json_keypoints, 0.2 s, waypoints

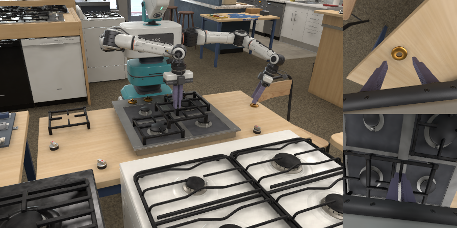R 494 -2 943, -2 -1 -100, -2 100 -1, 8. L 348 542 845, -18 -29 -94, 84 -54 0, 73. Base. Camera 1678 -459 1529, -84 30 -45, 33 94 2
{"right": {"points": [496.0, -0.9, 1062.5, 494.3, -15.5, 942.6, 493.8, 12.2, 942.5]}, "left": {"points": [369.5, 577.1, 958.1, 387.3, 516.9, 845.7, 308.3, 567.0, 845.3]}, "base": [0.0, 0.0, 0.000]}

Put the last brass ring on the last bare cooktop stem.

{"right": {"points": [495.2, 51.0, 1065.0, 495.5, 40.9, 945.0, 495.1, 60.9, 945.0]}, "left": {"points": [369.4, 577.1, 958.4, 387.0, 517.5, 845.6, 308.2, 567.6, 845.5]}, "base": [-0.1, 0.0, 0.000]}
